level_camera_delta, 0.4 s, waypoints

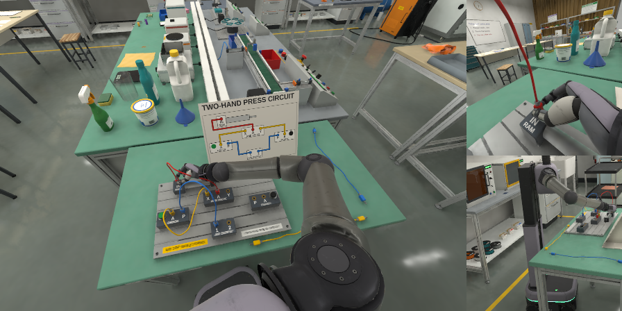R -218 604 351, -74 57 -37, -45 0 89, 1, tips 15 31 104, 13 51 105, 6 38 53, -9 36 47. Base. Camera 670, 0 79 62, 100 0 0

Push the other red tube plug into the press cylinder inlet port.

R501512496499500499499t501527487i506472485m500500500r500500500 B500500500
